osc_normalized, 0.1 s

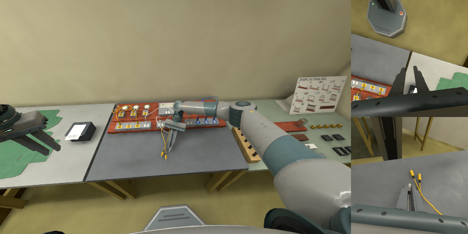R 505 -2 19, -64 28 -71, 40 92 0, 10. L 394 463 261, 0 0 -100, -42 91 0, 26. Base. Camera 135 -4 682, 68 -5 -73, -8 -100 0

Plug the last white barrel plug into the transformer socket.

[0.043, 0.001, 0.110, 0.065, -0.090, 0.031, 1.00, 0.000, 0.000, 0.000, 0.000, 0.000, 0.000, 0.59, 0.000, 0.000, 0.000]
